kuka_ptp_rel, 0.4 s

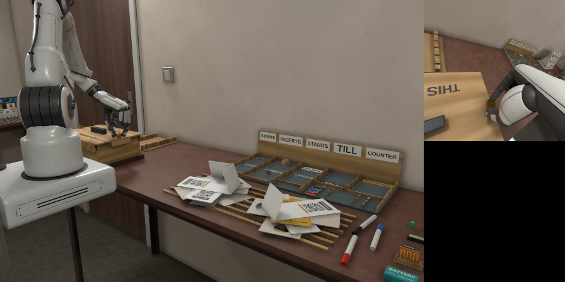R joints -52 25 106 -63 72 102, 491 333 151, 0 0 -100, 71 -70 0, 10, tips 20 44 177, 23 86 178, 9 64 99, -14 59 88, -31 58 79. Torso joints 580. Base. Camera -315 -903 470, 73 63 -25, 65 -76 -2

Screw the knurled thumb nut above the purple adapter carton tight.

GRIP(15.9)
SET_thumb({thumb_x -7.3, thumb_y -8.7, thumb_z 1.7})
SET_index({index_x 5.3, index_y 8.6, index_z 1.7})
